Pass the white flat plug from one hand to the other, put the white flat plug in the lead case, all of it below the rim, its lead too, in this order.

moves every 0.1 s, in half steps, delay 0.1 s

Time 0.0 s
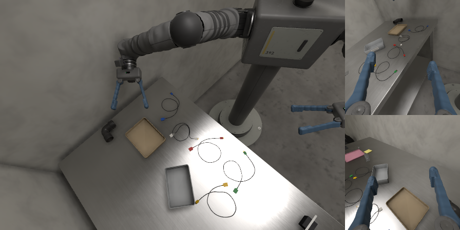C565 R433659333500534406400492497124e496593362 L600674320407537508524543587124e707708353

hold
L494502500
L484504501501498499493
L465510501503496497500
L445516500506492494484
L419524500509488492500
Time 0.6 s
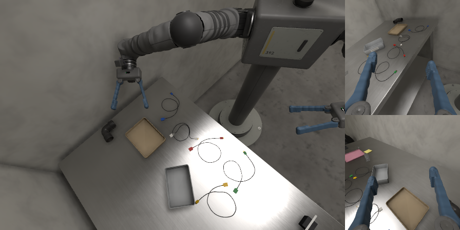C565 R433659333500534406400492497124e496593362 L598675320407537507524542587117e706709352

L397530499510484490492e420514466
L378536500512482489500e400516462
L370538500512480489491e390516464
L367540500512480486500e385510466
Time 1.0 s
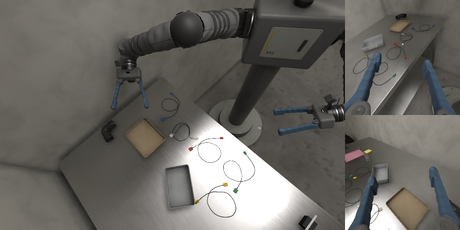C565 R433659333500534406400492497124e496593362 L582680319409542503519536591100e694711347

L364540500513480488490
L364540500513480488500
L363540501512478489490e396484464
L366542501513480488500e412464451
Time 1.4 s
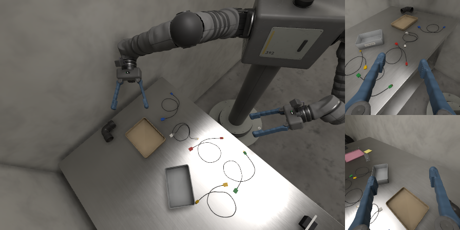C565 R433659333500534406400492497124e496593362 L563686319412547497513529595081e675712341

L367546500513482488490e421450443
L371554501513486488500e423442443
L373560503514490486488e418444454
L375566503516496488500e415442460
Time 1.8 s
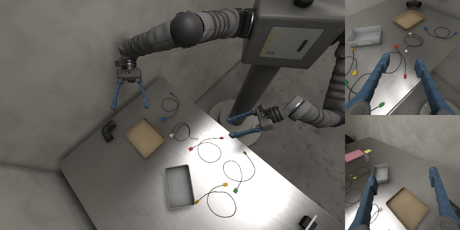C565 R433659333500534406400492497124e496593362 L540693319416554492504520598061e660705332

L378570503517498486489e407450475
L381572503517500486500e403450482
L382572505516500485493e394454496
L392566503514500486500e397460508
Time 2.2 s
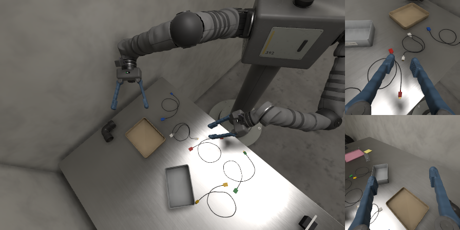C565 R433659333500534406400492497124e496593362 L517705319422562496503510599039e645696327

L405556502513500488500e408458508
L428544503510498490500e429460504
L449530502e450466500
L470518501503498497500e472478499
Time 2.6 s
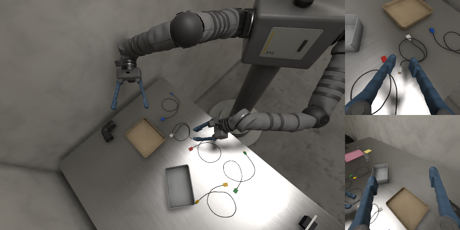C565 R433659333500534406400492497124e496593362 L501714320426567501504502600032e629689327

L484508498501500499497
hold
L499500499
hold
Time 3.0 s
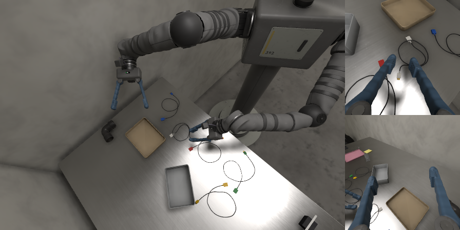C565 R433659333500534406400492497124e496593362 L496717320428569503504500600032e625686327

hold
hold
hold
L500514500500500500478
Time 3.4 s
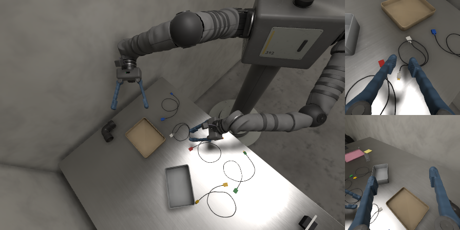C565 R433659333500534406400492497124e496593362 L496717320428569503504500600029e625686327

L500528500
L500544500500502500500
L500552500500504500500
L500548500
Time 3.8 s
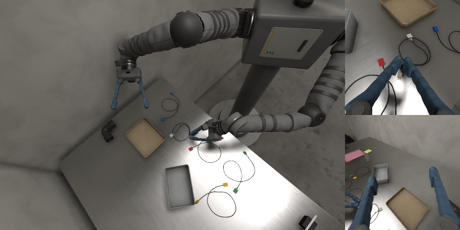C565 R433659333500534406400492497124e496593362 L496722320428569503504500600004e625687328

L500540500
L500528500
L500522500
hold
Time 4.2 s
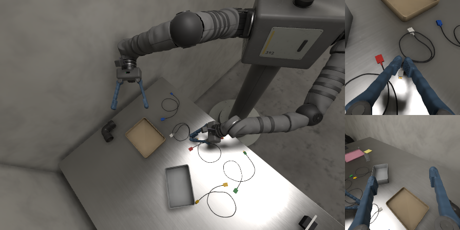C565 R433659333500534406400492497124e496593362 L496728320428569504505500600004e626690330

L500506500500500497500
L500506500500500497500
hold
hold
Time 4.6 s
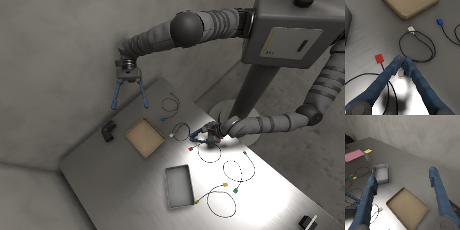C565 R433659333500534406400492497124e496593362 L496729320428569504506500600004e625690330

L507506499500494497500
L514504497500486494500e509496492
L520504498502476490500e509486483
L524506496500468486500e503472477
L521506496502464484500e496464476
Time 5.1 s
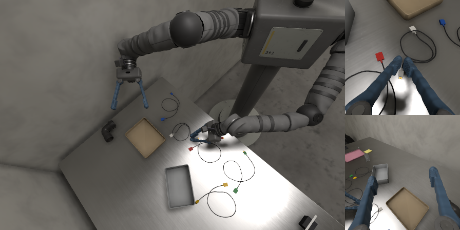C565 R433659333500534406400492497124e496593362 L497729320430571500499500600004e626689329

L521504496502460484500e491458479
L523504498503460486500e483454480
L524504499503460483500e478448483
L524504502505460485500e473446487
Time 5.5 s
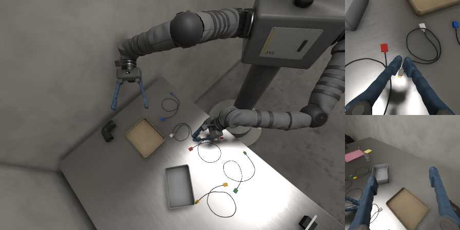C565 R433659333500534406400492497124e496593362 L500729319437577486478500598004e625683326

L523506503506460483500e469444488
L522506506507462485500e466442494
L524506508509462483500e463440496
L525506509510462485500e466442499
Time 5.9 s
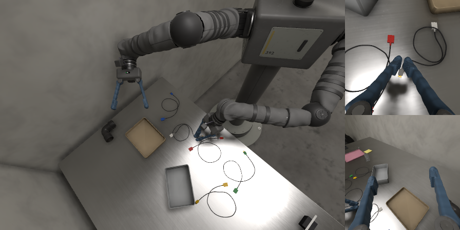C565 R433659333500534406400492497124e496593362 L504729320449582476457500590004e620673324

L525506512510464485500e465444503
L525506515510464485500e464446506
L528506518510464485500e466450508
L529506522513462485500e466454511
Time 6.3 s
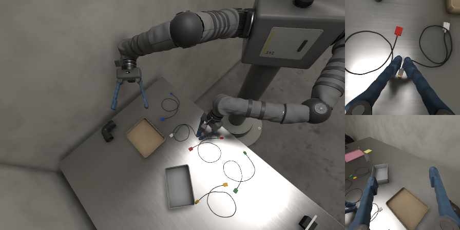C565 R433659333500534406400492497124e496593362 L508730321462588471439500579003e614664324

L532506528516464485500e471466514
L537506539519472482500
L541506549523484481500
L545506556523492481500
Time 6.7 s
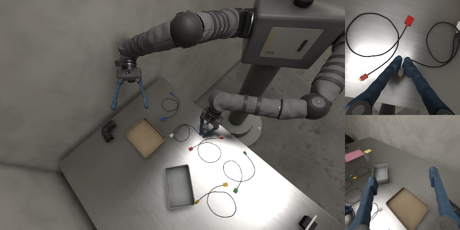C565 R433659333500534406400492497124e496593362 L513730325475593471424500565004e609657325

L548506562520498483500
L549506566
L549504566
L550504563503500497500
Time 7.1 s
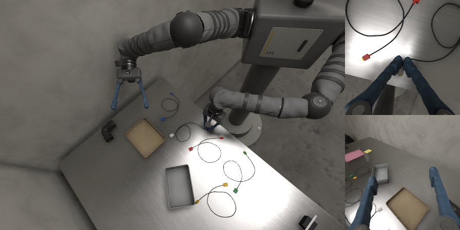C565 R433659333500534406400492497124e496593362 L520730334485597481422500563004e610656324

L545504556
L536504546
L527504537
L518500524
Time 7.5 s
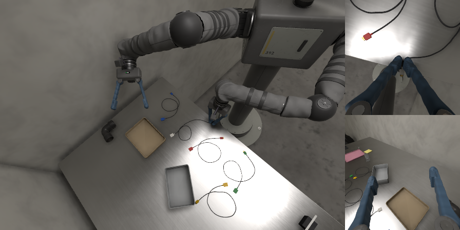C565 R433659332500534406400492497124e496593362 L527730342485597482422500562004e613656322

L511496514501500499530
L501488504
L500480503
L507482510507496496500
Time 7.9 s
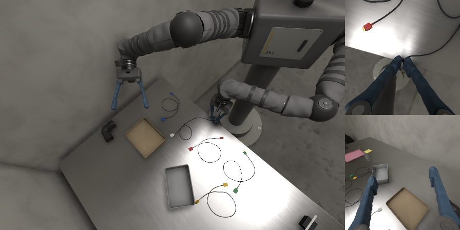C565 R433659333500534406400492497124e496593362 L530730346486597482422500562009e613655322

L517486520511492492500
L522494526516490488500
L522496529516490488500
L515498522
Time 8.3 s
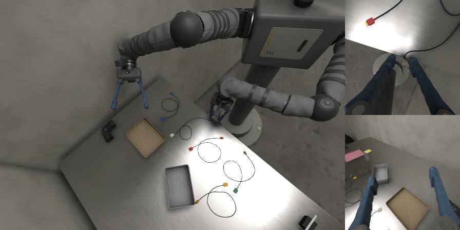C565 R433659333500534406400492497124e496593362 L531728348489598486420500560034e613654322

hold
hold
hold
hold
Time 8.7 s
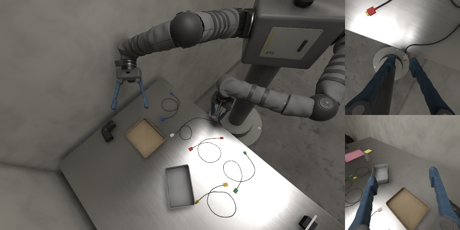C565 R433659333500534406400492497124e496593362 L533727351494599491418500557034e613654322

L498506504493494504489
L500512508484488510500
L500516514477484514500
L500518514471480516500
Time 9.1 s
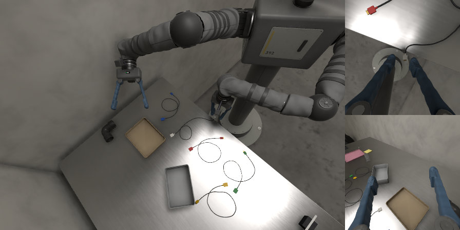C565 R433659333500534406400492497124e496593362 L533728352492599488417500555034e613655322

L498518516470480518500
L498520516473482518500e474508522
L497522508480486514500e481514518
L497526500
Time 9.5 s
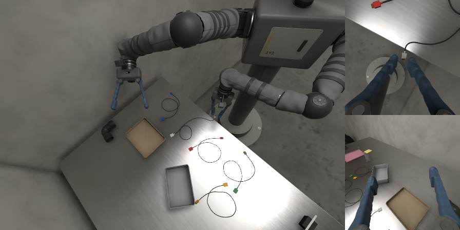C565 R433659333500534406400492497124e496593362 L533731354485594470411500545023e609655325

L496526493
L495526491
L496526493
L496522493
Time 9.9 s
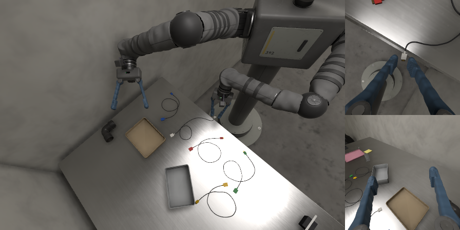C565 R433659333500534406400492497124e496593362 L532736354483592465409499542023e608658326

L497514494
hold
hold
hold
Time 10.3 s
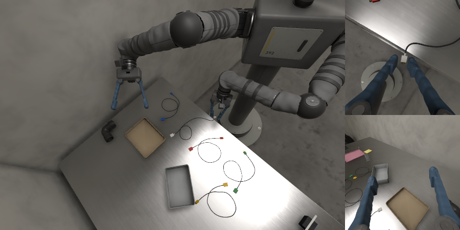C565 R433659333500534406400492497124e496593362 L532738353484592465409500542023e608660327

L500500500500500500477
hold
hold
hold
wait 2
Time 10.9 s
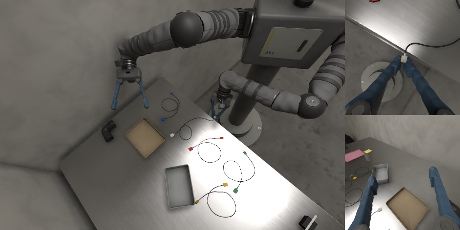C565 R433659333500534406400492497124e496593362 L532738353484592465409500542002e608660327

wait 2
R504502499501498501500 L501494501
R510504496503494503492 L501486501500502500500
R523508492503488506500 L501472501500506500500
R534510487504482507483 L501458499500508500500
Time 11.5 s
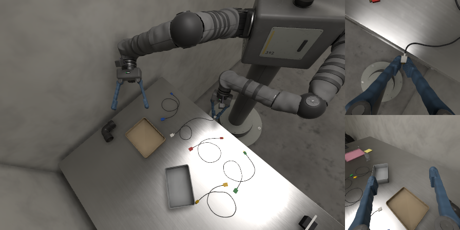C565 R434659332501534406400491496124e497593362 L532738353483592465409500542002e608659326

R547514483507474510500 L496448493497514500500
R556518480508468514490 L489446483494522500500
R563520479510466516500 L478450471490530501500
R566522479510464516490 L473456460487538501500
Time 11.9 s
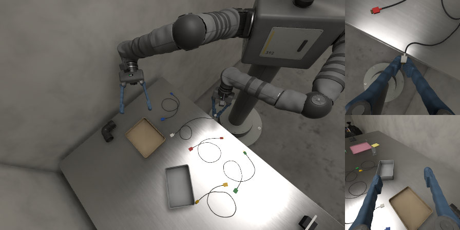C565 R440661330509537407402487485102e498594360 L532731352481592466412500548002e609654324

R567520477508464517500 L467460451483542502500
R567522477508462517491 L463462447483544502500
R567522477507462519500e530520468 L460464447482546504500
R566520479505462517491e532520467 L459464445483546505500
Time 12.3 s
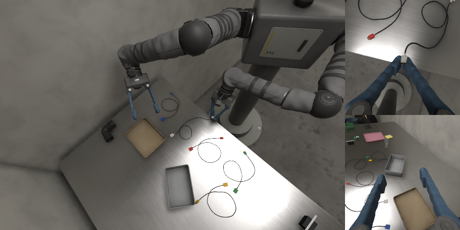C565 R452665326525544414410478462079e503595356 L526723344472589463426505567002e612647322

R566518479505462517500 L460464444483546505500
R564518480504462516491 L460462444481546507500
R564516483504462516500 L460462444481546507500
R565514484504462516491 L459462445481546507500
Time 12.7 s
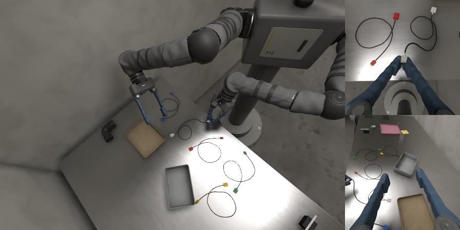C565 R462668323537549421421471445065e509599350 L521718336462585464444510582002e616643318

R564512486502462517500 L460462444481546507500
R564512486502462517491e540502481 L459464445480546508500
R563512487502462517500 L460462444481546509500
R563512487501462516491 L459462445481546509500
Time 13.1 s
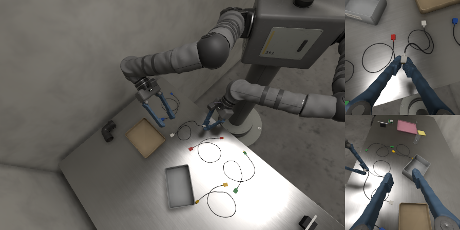C565 R472670321548554431438465429047e515600346 L514711327450580466467518593002e622641315

R563512487500462517500 L460462444483544511500
R563512487498462516494e546504484 L459462445481544512500
R561516486500466514500e546506484 L459462445481544512500
R557520481500470511500 L459462445481544512500
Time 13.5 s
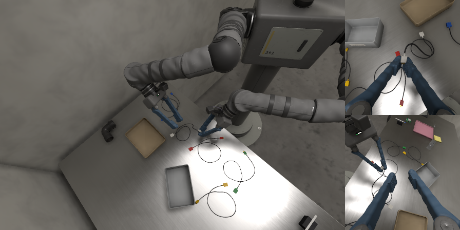C565 R484673318557560445462460417029e523601343 L506704317437573474494529596002e627641313

R553528477500478508500 L462464448483542511500
R549534476500484506500 L467468454486536511500
R540536475 L475474466487528510500
R533534477500496503497 L482482476491520508500
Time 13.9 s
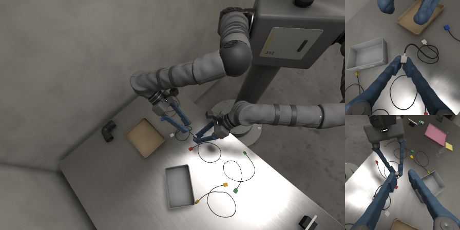C565 R494677315561564453476458412029e531604340 L500699308427567484515538591002e629641312

R523526481
R516518488 L496496493
R507510493
hold
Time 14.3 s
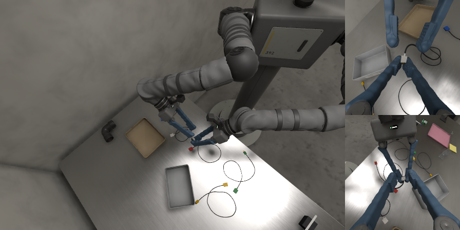C565 R498682312561564454479458412029e535607338 L498696305424564488521542588002e630641312

hold
hold
hold
hold
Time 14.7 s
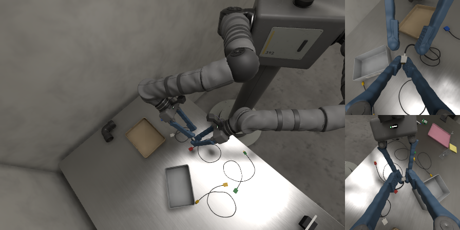C565 R499682311561564454479458412026e536608338 L498696305424564488521542588002e630642312

hold
hold
hold
hold
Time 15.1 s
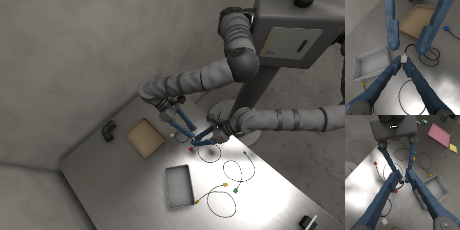C565 R499682311561564454479458412026e536608338 L498696305424564488521542588002e630642312

hold
R503514494494494503494
R506526489489488508500
R507536485486484511500
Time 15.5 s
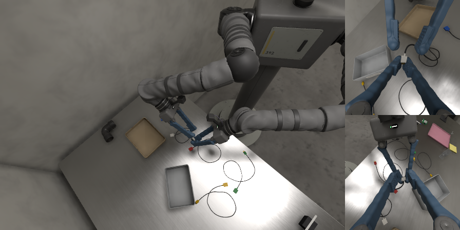C565 R499682311561564454479457412026e535608338 L498696305424564488521542588002e630642312

R509536483487486510500
R509530483491492508500
R507522487496496504500
R506512492
